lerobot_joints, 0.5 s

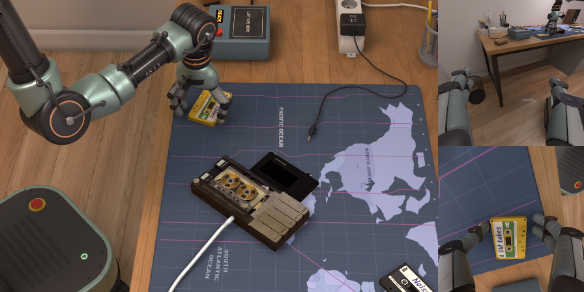R joints -1 18 98 19 -96 -113, 411 -334 24, 0 0 -100, -43 90 0, 75, tips 0 -47 145, 12 45 147, -12 45 146. L joints 28 32 23 102 -94 -37, 503 355 78, 33 -90 -28, -94 -33 -4, 126, tips 0 75 145, 12 -74 147, -12 -74 147. Torso joints 757. Camera -249 -1206 1137, 42 52 -75, 75 -66 -4
{"right_j1.pos": -1.3, "right_j2.pos": 18.5, "right_j3.pos": 98.1, "right_j4.pos": 18.6, "right_j5.pos": -96.5, "right_j6.pos": -112.7, "right_grip.pos": 59, "right_thumb_x.pos": 0.0, "right_thumb_y.pos": -47.1, "right_thumb_z.pos": 145.2, "right_index_x.pos": 11.5, "right_index_y.pos": 44.7, "right_index_z.pos": 146.7, "right_middle_x.pos": -11.5, "right_middle_y.pos": 44.6, "right_middle_z.pos": 146.3, "left_j1.pos": 27.5, "left_j2.pos": 31.8, "left_j3.pos": 22.6, "left_j4.pos": 101.9, "left_j5.pos": -93.8, "left_j6.pos": -36.7, "left_grip.pos": 100, "left_thumb_x.pos": 0.0, "left_thumb_y.pos": 75.1, "left_thumb_z.pos": 145.4, "left_index_x.pos": 11.5, "left_index_y.pos": -74.1, "left_index_z.pos": 146.5, "left_middle_x.pos": -11.5, "left_middle_y.pos": -74.1, "left_middle_z.pos": 146.5, "t1.pos": 757.2}

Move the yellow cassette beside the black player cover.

{"right_j1.pos": -1.4, "right_j2.pos": 18.4, "right_j3.pos": 97.8, "right_j4.pos": 18.6, "right_j5.pos": -96.2, "right_j6.pos": -112.8, "right_grip.pos": 59, "right_thumb_x.pos": 0.0, "right_thumb_y.pos": -47.0, "right_thumb_z.pos": 145.2, "right_index_x.pos": 11.5, "right_index_y.pos": 44.5, "right_index_z.pos": 146.6, "right_middle_x.pos": -11.5, "right_middle_y.pos": 44.4, "right_middle_z.pos": 146.2, "left_j1.pos": 27.5, "left_j2.pos": 31.8, "left_j3.pos": 22.5, "left_j4.pos": 101.8, "left_j5.pos": -93.8, "left_j6.pos": -36.7, "left_grip.pos": 100, "left_thumb_x.pos": 0.0, "left_thumb_y.pos": 75.2, "left_thumb_z.pos": 145.4, "left_index_x.pos": 11.5, "left_index_y.pos": -74.1, "left_index_z.pos": 146.5, "left_middle_x.pos": -11.5, "left_middle_y.pos": -74.1, "left_middle_z.pos": 146.5, "t1.pos": 757.3}
